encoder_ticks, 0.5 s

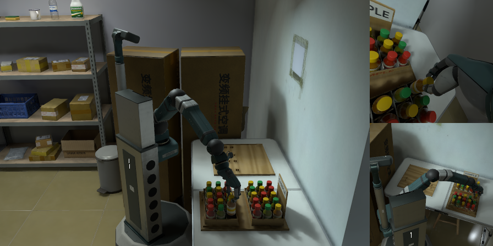R joints 99 38 80 25 0, -33 -676 153, 0 0 -100, -15 -99 0, 19, tips 14 28 125, 22 62 125, 4 62 125. Torso joints 468. Base. Camera -965 -1462 1063, 59 70 -41, 76 -65 -2
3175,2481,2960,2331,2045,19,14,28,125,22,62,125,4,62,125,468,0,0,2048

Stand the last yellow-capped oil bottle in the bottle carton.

3174,2522,2978,2271,2046,4,15,38,122,21,54,123,4,58,124,468,0,0,2048
